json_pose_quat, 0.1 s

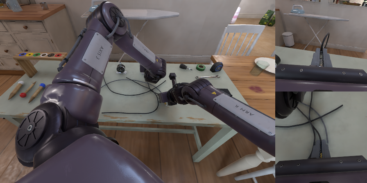R 514 301 33, 28 57 -78, 90 -44 0, 4. L 620 534 113, 62 76 -17, 77 -63 0, 7. Camera 110 63 548, 46 51 -72, 74 -67 0
{"right": {"position": [0.514, 0.301, 0.033], "rotation": [0.178, -0.801, -0.497, -0.283], "gripper": 0.004}, "left": {"position": [0.620, 0.534, 0.113], "rotation": [0.274, -0.691, -0.330, -0.582], "gripper": 0.007}}

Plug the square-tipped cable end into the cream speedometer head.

{"right": {"rotation": [0.178, -0.800, -0.498, -0.282], "gripper": 0.000}, "left": {"position": [0.619, 0.534, 0.111], "rotation": [0.274, -0.693, -0.330, -0.580], "gripper": 0.000}}
